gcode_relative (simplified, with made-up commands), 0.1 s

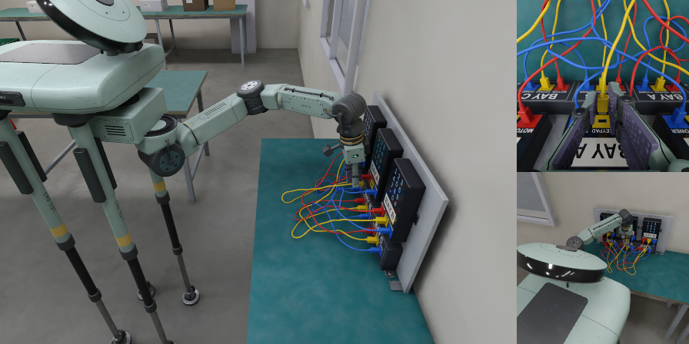R 823 63 156, 21 3 -98, -13 99 0, 15. Base. Camera 673 -767 777, -15 79 -59, 99 17 -2

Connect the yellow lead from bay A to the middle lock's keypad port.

G91 G1 X2.9 Y0.1 Z-0.1 A-0.1 B0.3 C0.5 S0.0
